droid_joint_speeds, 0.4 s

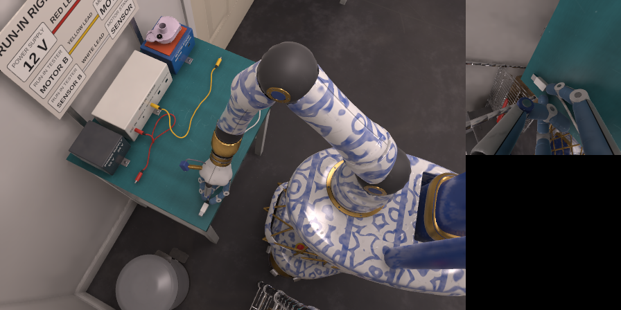R joints 7 41 2 127 -102 -38 -159, 441 126 27, 11 61 -78, -14 -77 -62, 21, tips 0 28 101, 12 7 147, -12 6 146. Torso joints 539. Base. Camera 291 287 1021, 11 -30 -95, -96 -29 -2

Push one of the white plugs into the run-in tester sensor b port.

[0.00, 0.08, 0.03, -0.02, 0.08, 0.04, -0.08, 0.85, 0.000, 0.000, 0.003, 0.000, 0.000, 0.000, 0.000, 0.000, 0.000, 0.000, 0.000, 0.000, 0.000]
